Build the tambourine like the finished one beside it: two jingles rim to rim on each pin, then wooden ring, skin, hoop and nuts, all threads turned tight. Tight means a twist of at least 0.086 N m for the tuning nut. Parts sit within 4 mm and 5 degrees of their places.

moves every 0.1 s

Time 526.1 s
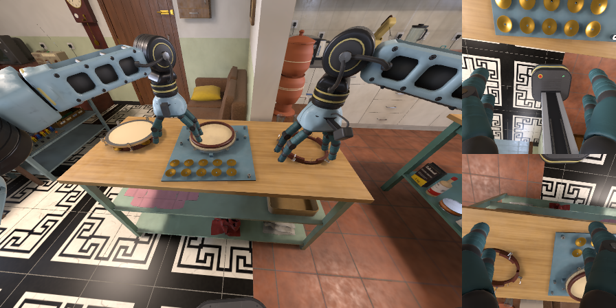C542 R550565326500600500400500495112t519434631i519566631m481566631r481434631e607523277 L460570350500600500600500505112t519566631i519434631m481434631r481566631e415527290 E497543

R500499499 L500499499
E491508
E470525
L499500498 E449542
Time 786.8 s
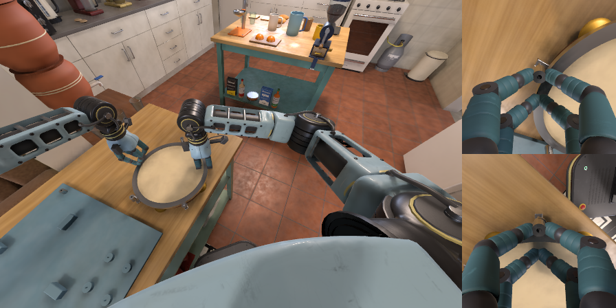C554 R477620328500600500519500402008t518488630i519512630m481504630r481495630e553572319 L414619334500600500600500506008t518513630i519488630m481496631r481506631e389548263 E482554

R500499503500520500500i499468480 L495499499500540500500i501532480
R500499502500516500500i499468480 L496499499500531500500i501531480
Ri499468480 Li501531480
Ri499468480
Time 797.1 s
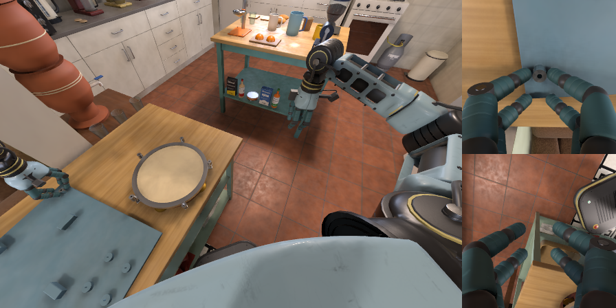C554 R562597358500600500484500401030t519477630i519523631m481523631r481477631e608556299 L346628309500600500455500411017t519517630i519484630m481485630r481516630e378551243 E482554

Lt500496500i500504500m500505500r500495500
Lt500498501m500503501r500498501
Lt500496500r500497500
Lt500496499i500506498m500506498r500494498
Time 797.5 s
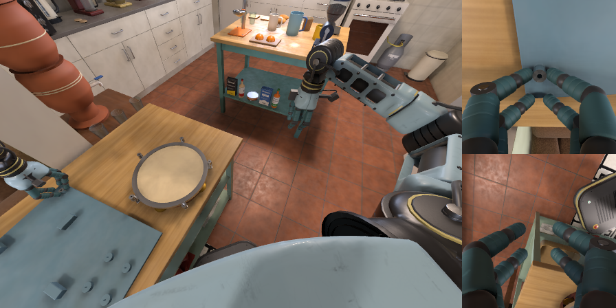C554 R562597358500600500484500401030t519477630i519523631m481523631r481477631e608556299 L346628309500600500455500411013t519515631i519486631m481487631r481513631e378551243 E482554

Lt500489495i500516492m500516492r500483492
Lt500484492i500525487m500524487r500476487
Lt500486493i500522489m500517490r500483490
L501497499t500487494m500515492r500485492
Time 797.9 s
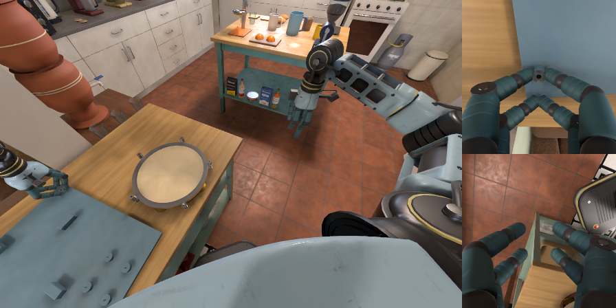C554 R562597358500600500484500401030t519477630i519523631m481523631r481477631e608556299 L346628309500600500455500411009t519512629i519487630m481495628r481505628e378551243 E482554

R499500498 L501492499
R496501497 L505481499500502500500t499487495
R493502495 L511468499500505500500
R490503494 L525459499500511500500e496482485
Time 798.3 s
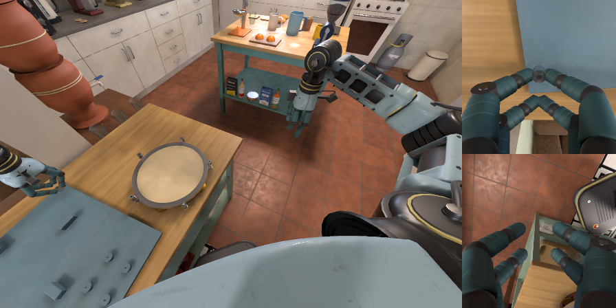C554 R561598358500600500484500401030t519477630i519523631m481523631r481477631e608556299 L348622309500600500452500412009t518513630i519487630m481495628r481505628e378549241 E482554

R488504492 L542458500500516500500e496481481
R484505490500499500500 L560466499500520500500t500488495i500521490m500514493r500486493
R481506489 L574478499500523500500
R478507488 L583489499500524499500i500520491m500513493r500487493
